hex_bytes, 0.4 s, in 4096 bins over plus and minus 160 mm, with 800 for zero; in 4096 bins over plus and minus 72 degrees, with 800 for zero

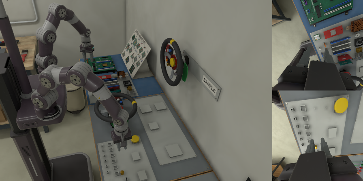R -56 979 774, 1 100 1, 93 -1 36, 24. L -349 888 1533, 1 100 0, 97 -1 -24, 46. Base. Camera 1951, 1 61 79, 100 -2 0

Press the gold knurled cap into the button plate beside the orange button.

4706DFA1080180A86DBFE7F78047FC800800800820800800800
